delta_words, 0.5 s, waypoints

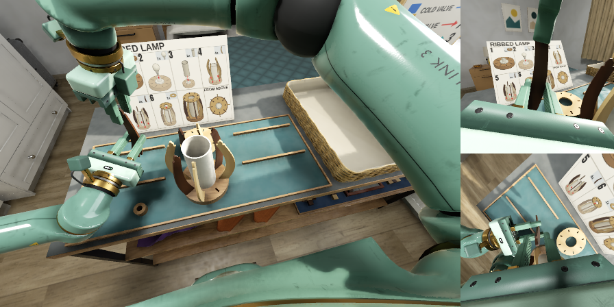R -242 264 296, -25 97 5, 20 0 98, 27. L -251 352 299, 20 -1 98, 95 26 -19, 25. Base. Camera 523, 0 82 58, 100 0 0

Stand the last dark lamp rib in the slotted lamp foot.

R left 1 down 15 near 1 close 27 L right 0 tipaway 0 close 10
